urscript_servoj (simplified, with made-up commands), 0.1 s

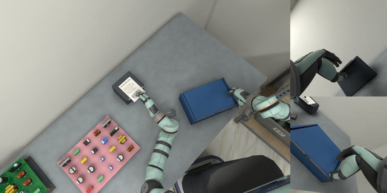R joints 34 30 -35 129 64 -129 97, 420 -111 137, 1 0 -100, 100 9 1, 42, tips 12 12 104, 18 66 106, 3 67 105. L joints 27 31 -44 84 -40 -80 126, 592 273 79, 78 37 -50, -45 -22 -87, 30, tips 12 -18 104, 18 -61 105, 3 -60 105. Torso joints 292. Base. Camera 246 368 1096, 32 -11 -94, -33 -94 0
right: servoj([0.5852, 0.5175, -0.6055, 2.2463, 1.1140, -2.2567, 1.6850])
right: rq_move(123)
right: set_thumb([0.012, 0.012, 0.104])
right: set_index([0.018, 0.066, 0.106])
right: set_middle([0.003, 0.067, 0.105])
left: servoj([0.4781, 0.5411, -0.7643, 1.4647, -0.6998, -1.4014, 2.1938])
left: rq_move(160)
left: set_thumb([0.012, -0.018, 0.104])
left: set_index([0.018, -0.061, 0.105])
left: set_middle([0.003, -0.060, 0.105])
set_torso([0.292])
set_base([0.000, 0.000, 0.0000])

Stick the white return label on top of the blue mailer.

right: servoj([0.5849, 0.5176, -0.6056, 2.2460, 1.1136, -2.2559, 1.6846])
right: rq_move(124)
right: set_thumb([0.013, 0.012, 0.104])
left: servoj([0.5129, 0.5532, -0.7847, 1.4228, -0.6769, -1.3939, 2.2192])
left: rq_move(159)
left: set_thumb([0.013, -0.018, 0.104])
set_base([0.000, 0.000, -0.0002])
